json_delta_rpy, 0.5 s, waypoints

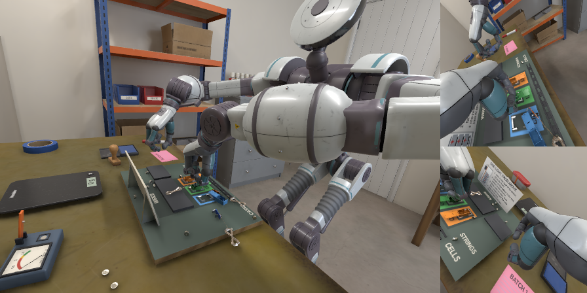R 680 -234 72, 0 0 -100, 91 42 0, 3, tips 24 41 133, 27 75 136, 9 54 93. L 638 2 39, -1 0 -100, -15 99 0, 0, tips 22 -49 133, 28 -65 136, 9 -56 79. Base. Camera 918 526 357, -53 -79 -31, -84 53 9

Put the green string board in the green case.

{"right": {"position": {"x": -0.1, "y": 0.3, "z": 0.0}, "thumb": {"thumb_x": 0.0, "thumb_y": 0.3, "thumb_z": 0.0}, "index": {"index_x": 0.0, "index_y": 0.2, "index_z": 0.1}, "middle": {"middle_x": -0.5, "middle_y": 0.0, "middle_z": 0.1}}, "left": {"position": {"x": -1.0, "y": -0.5, "z": -5.6}, "rotation": {"roll": -2.5, "pitch": -0.9, "yaw": 1.5}, "thumb": {"thumb_x": 4.6, "thumb_y": -17.3, "thumb_z": -10.1}, "index": {"index_x": 3.6, "index_y": 18.0, "index_z": -12.3}, "middle": {"middle_x": 0.0, "middle_y": 0.0, "middle_z": -0.1}}}
